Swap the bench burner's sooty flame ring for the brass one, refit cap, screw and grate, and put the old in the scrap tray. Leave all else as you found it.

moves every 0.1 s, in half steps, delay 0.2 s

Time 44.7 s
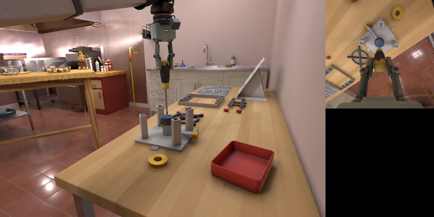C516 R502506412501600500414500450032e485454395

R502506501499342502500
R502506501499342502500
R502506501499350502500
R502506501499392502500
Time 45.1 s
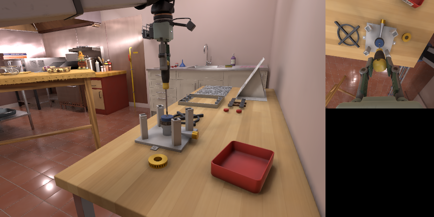C516 R502505412500600500483500401032e485454395

R500506500499438502500
hold
hold
hold
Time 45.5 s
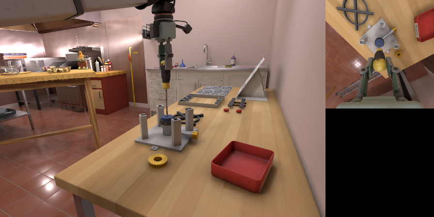C516 R503505412500600500547500412032e486454395

hold
R500500500500504500500
R500494500500518500500
R498492499500554500500
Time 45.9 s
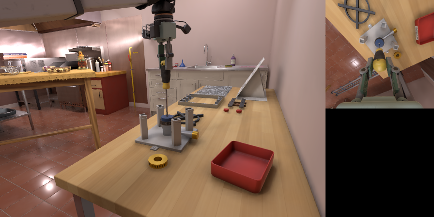C516 R503505412500600500550500413032e486454395

R498492499500594500500
R496496499500622500500
R498500499500636500500
R498500499500640500500
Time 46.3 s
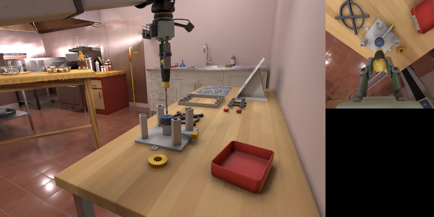C516 R503505412500600500519500402032e486453395

R497500501500640500500
R497500501500642500500
R497500501500642500500
R497498501500642500500
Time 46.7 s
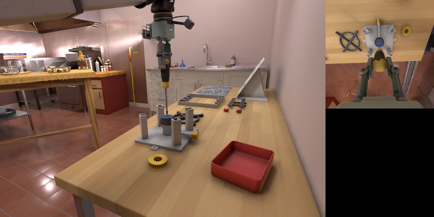C516 R502505412500600500444500417032e485453394

R497498501500642500500
R499498502500642500500
R499500502500642500500
R501500503500642500500
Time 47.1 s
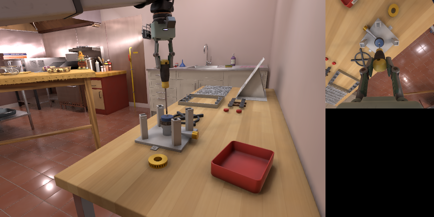C516 R502504412500600500402500482032e485453395

R499500502500642500500
R501500503500642500500
R501502503500634500500
R501508503502594501500
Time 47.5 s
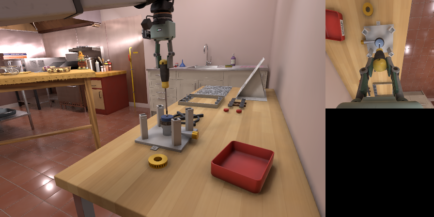C516 R502505413500600500419500558032e485453395

R500512500502540501500
R498512499500468500500
R498508499500408500500
R498508499500370500500
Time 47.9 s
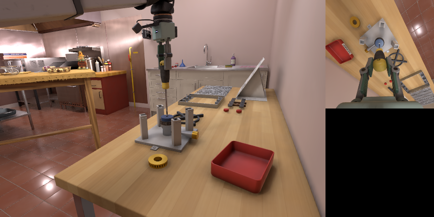C516 R502505413500600500454500589032e485454395

R499508497499352502500
R501508498499346502500
R501508498499344502500
R501508498499344502500
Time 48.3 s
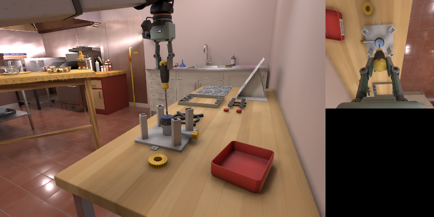C516 R502505413500600500408500540032e485454395

R501508498500342500500
R501508498500342500500
R503508499499342502500
R503508499499344502500
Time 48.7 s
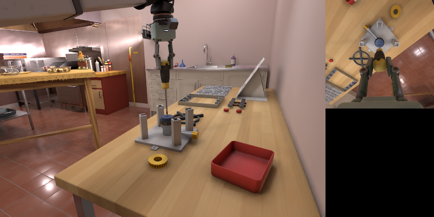C516 R502505412501600500410500456032e485454395

R502508501499352502500
R502508501500392500500
R500508500500438500500
hold
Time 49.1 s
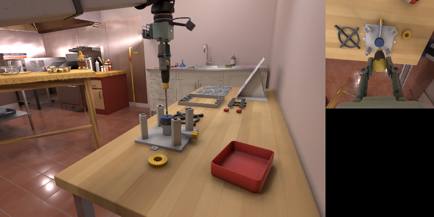C516 R502505412500600500473500404032e486454395

hold
hold
hold
R502498501499498502500
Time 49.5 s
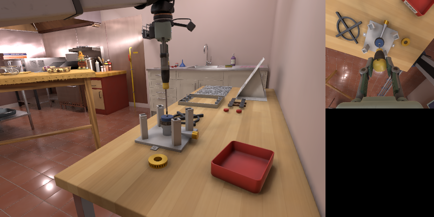C516 R502505412500600500490500400032e485454394

R502488501
R500470500
R495452496499500497500
R481438484495502485500
R461436469490504470500
